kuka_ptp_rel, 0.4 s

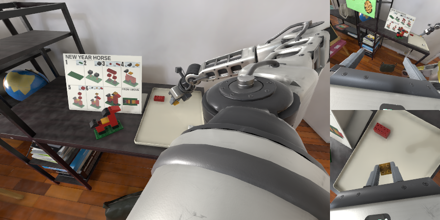R joints 74 113 -104 112 -113 36 36, 292 -568 101, 43 -19 -88, -41 -91 0, 31. L joints -29 47 56 107 124 -88 121, 318 401 276, 53 -78 -34, -82 -57 4, 110. Torso joints 400. Base. Head -62 43. Camera 80 -73 529, 35 -65 -68, -88 -48 0

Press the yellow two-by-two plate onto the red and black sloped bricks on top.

R: PTP_REL {A1 -0.49, A2 -10.74, A3 8.96, A4 -2.13, A5 16.75, A6 5.07, A7 -30.91}
R: GRIP(0.0)
L: PTP_REL {A1 0.01, A2 0.05, A3 0.03, A4 -0.01, A5 0.03, A6 -0.01, A7 0.06}
